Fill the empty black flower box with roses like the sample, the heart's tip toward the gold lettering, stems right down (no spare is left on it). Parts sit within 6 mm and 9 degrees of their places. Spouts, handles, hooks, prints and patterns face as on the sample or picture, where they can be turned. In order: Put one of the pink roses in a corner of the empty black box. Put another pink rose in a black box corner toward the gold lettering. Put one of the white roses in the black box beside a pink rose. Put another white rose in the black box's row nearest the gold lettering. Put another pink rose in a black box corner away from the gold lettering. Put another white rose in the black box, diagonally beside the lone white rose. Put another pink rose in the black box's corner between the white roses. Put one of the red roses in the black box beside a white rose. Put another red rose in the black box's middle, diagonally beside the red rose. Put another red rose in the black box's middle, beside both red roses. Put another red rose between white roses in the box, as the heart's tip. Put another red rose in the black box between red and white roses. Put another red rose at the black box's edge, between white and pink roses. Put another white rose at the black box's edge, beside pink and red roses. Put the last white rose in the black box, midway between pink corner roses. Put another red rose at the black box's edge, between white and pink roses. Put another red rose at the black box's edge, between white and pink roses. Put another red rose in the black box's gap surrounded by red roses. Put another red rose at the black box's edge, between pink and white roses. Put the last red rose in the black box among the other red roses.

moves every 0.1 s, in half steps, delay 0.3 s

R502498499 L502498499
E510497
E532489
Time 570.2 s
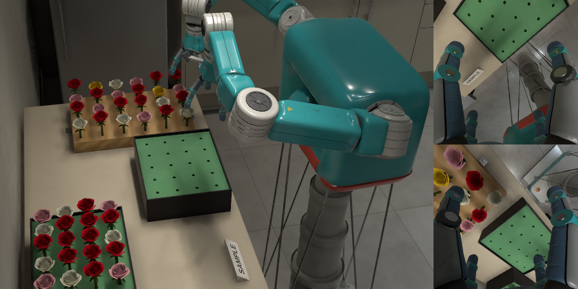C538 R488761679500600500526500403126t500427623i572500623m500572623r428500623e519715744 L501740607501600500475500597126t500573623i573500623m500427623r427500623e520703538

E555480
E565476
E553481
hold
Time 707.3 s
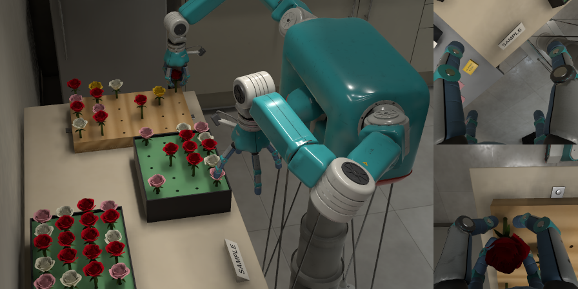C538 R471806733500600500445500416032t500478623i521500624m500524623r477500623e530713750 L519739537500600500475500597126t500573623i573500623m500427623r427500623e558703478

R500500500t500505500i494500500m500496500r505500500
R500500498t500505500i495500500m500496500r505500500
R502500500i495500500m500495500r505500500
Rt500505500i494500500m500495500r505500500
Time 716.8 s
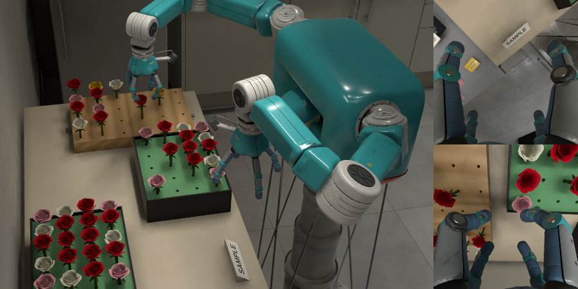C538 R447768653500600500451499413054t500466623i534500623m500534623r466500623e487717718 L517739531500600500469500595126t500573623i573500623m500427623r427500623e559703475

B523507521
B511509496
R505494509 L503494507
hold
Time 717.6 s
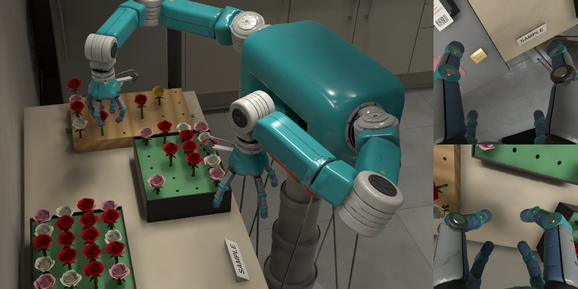C538 R427768625500600500467500406054t500466623i534500623m500534623r466500623e452717693 L517739517500600500453500588126t500573623i573500623m500427623r427500623e568703468

L506496503500500500500
hold
hold
B500500500 E499500
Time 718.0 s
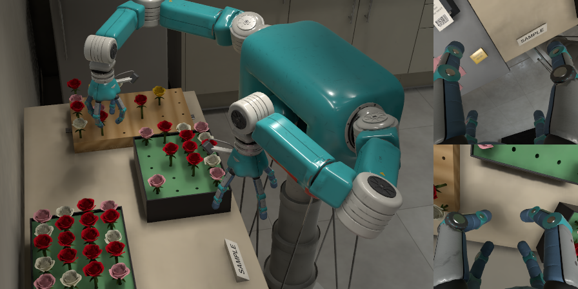C538 R426769625500600500467500406054t500466623i534500623m500534623r466500623e452717693 L516739516500600500453500588126t500573623i573500623m500427623r427500623e568703468

E484502
E456508
R500498502 E422514
E397518
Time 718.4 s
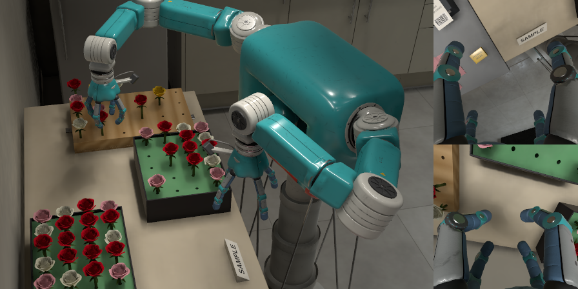C538 R427769625500600500467500406054t500466623i534500623m500534623r466500623e452717693 L517739516501600500453500588126t500573623i573500623m500427623r427500623e569703468

L500498502 E389519
E401517
E431512
hold
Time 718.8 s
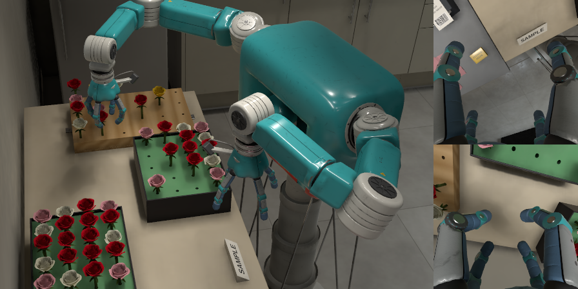C538 R426769625500600500467500406054t500466623i534500623m500534623r466500623e452717693 L516740516501600500453500588126t500573623i573500623m500427623r427500623e569703468

hold
hold
hold
hold
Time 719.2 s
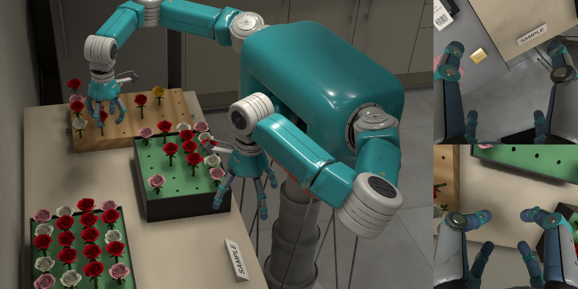C538 R426769625500600500467500406054t500466623i534500623m500534623r466500623e452717693 L516740516501600500453500588126t500573623i573500623m500427623r427500623e569703468

hold
R501498502
R495496512500502500500
R485494526500506500500
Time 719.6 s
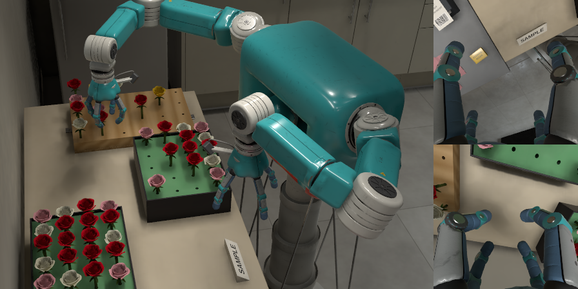C538 R426769625500600500467500406054t500466623i534500623m500534623r466500623e452717693 L516739516500600500453500588126t500573623i573500623m500427623r427500623e569703468

R471494547500508500500
R459494563500510500500
R453492573500512500500
R449490578500514500500
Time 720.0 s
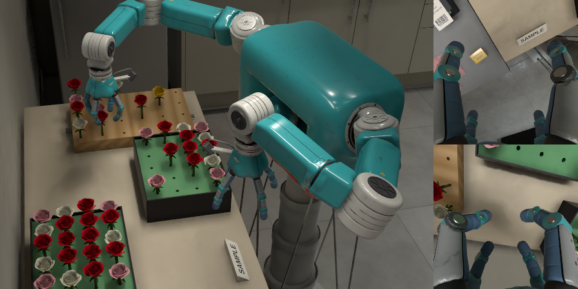C538 R424768629500600500464500407054t500466623i534500623m500534623r466500623e452716695 L516740516500600500453500588126t500573623i573500623m500427623r427500623e568703468

R447494579500514500500 L504498500
R447498579500514500500
R449508578500514500500
R451520574501512502500
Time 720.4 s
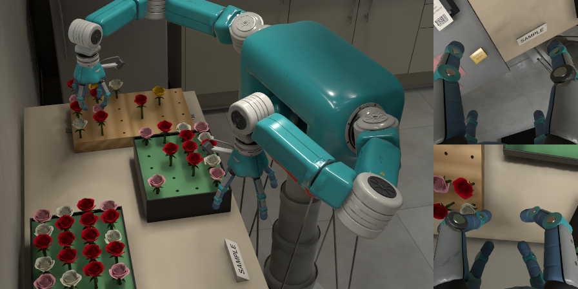C538 R413767645500600500455500411054t500466623i534500623m500534623r466500623e456715702 L516739516500600500453500588126t500573623i573500623m500427623r427500623e568703468

R464536556501508502500
R480544534500506500500e501508502
R492538515e501510502
R497524504e500510500 L500496500
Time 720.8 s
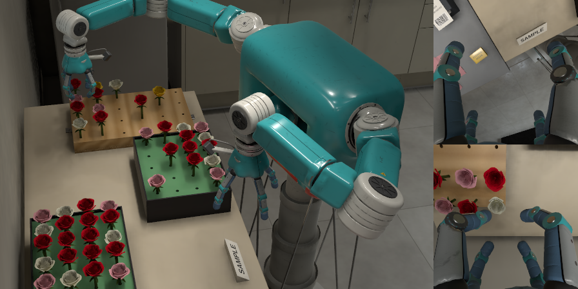C538 R401771661500600500447500415054t500466623i534500623m500534623r466500623e459716706 L517740516500600500453500588126t500573623i573500623m500427623r427500623e569703468

R500512500
hold
hold
R503496501
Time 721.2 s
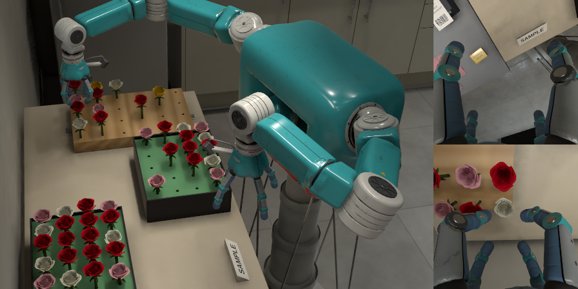C538 R400779664501600500445500416054t500466623i534500623m500534623r466500623e458718706 L516739516500600500453500588126t500573623i573500623m500427623r427500623e569703468

R503500501
R501512502
R501530502
R499556503
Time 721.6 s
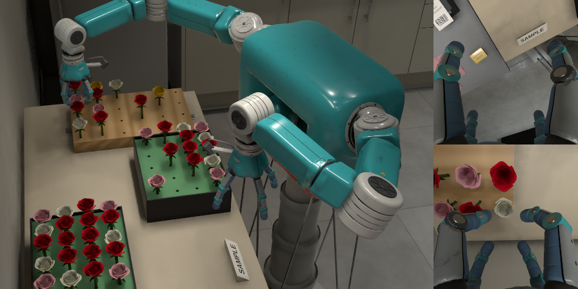C538 R399779664501600500445500416054t500466623i534500623m500534623r466500623e458718706 L516739516501600500453500588126t500573623i573500623m500427623r427500623e569703468

R499574503
R499578503501500502500
R499568503
R499548503
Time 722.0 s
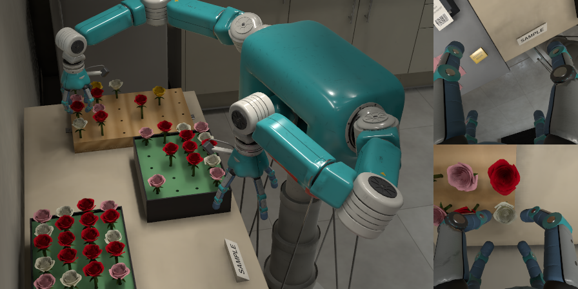C538 R399788665501600500445500416054t500466623i534500623m500534623r466500623e458721706 L516739516500600500453500588126t500573623i573500623m500427623r427500623e569703468

R501530502
R501512502
hold
hold
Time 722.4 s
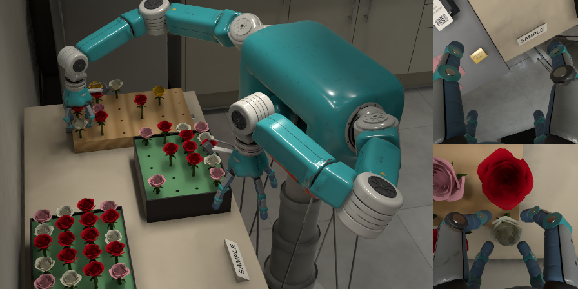C538 R399802665500600500445500416054t500466623i534500623m500534623r466500623e457729704 L516739516500600500453500588126t500573623i573500623m500427623r427500623e569703468

R502498499
hold
R502502499t500505500i495500500m500494500r505500500
R500508500
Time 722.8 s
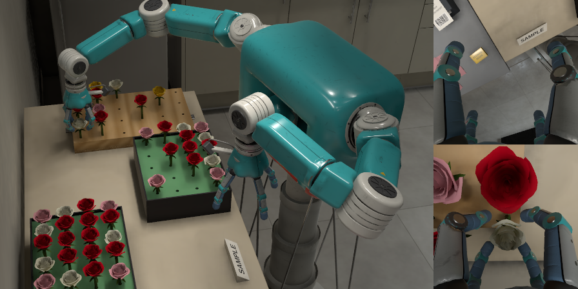C538 R399803665500600500445500416054t500466623i534500623m500534623r466500623e457730703 L516739516500600500453500588126t500573623i573500623m500427623r427500623e569703468

R501514502t500505500i495500500
R501516502t500505500i495500500m500494500r505500500
R501514502t500505500i495500500m500494500r505500500
R501512502t500505500i495500500m500494500
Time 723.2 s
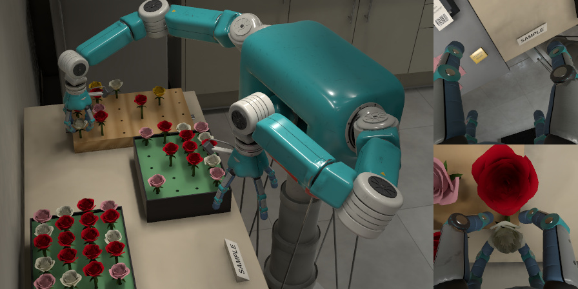C538 R399805665500600500446500416045t500471623i530500623m500529623r470500623e457730703 L516739516500600500453500588126t500573623i573500623m500427623r427500623e569703468

R502510499t500505500i495500500m500494500r505500500
R502508499t500505500i495500500m500494500r505500500
R501506502t500505500i495500500m500494500r505500500
R501504502t500505500i495500500m500494500r505500500
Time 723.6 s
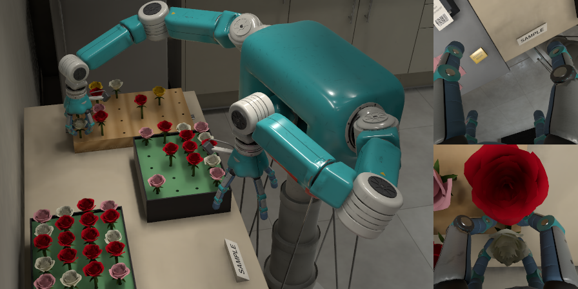C538 R399809665500600500446500416034t500476623i525500623m500523624r475500623e457732702 L516739516500600500453500588126t500573623i573500623m500427623r427500623e569703468

R501504502t500505500i495500500m500494500r505500500
R501502502t500505500i495500500m500494500r505500500
R503500501t500505500i495500500m500494499r505500500
R502500499t500505500i495500500m500493499r505500500
